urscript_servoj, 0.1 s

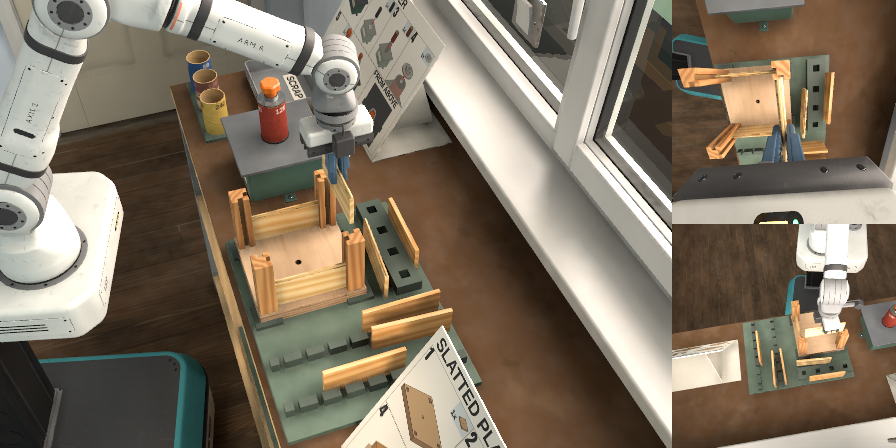R joints -1 24 95 0 61 76, 600 12 239, 0 -1 -100, 96 27 0, 7. Torso joints 465. Camera 553 -933 1138, 3 68 -73, 100 -6 -2
servoj([-0.0242, 0.4165, 1.6520, -0.0062, 1.0714, 1.3284])
rq_move(239)
set_torso([0.465])

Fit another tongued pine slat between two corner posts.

servoj([-0.0283, 0.4229, 1.6688, -0.0049, 1.0446, 1.3461])
rq_move(255)
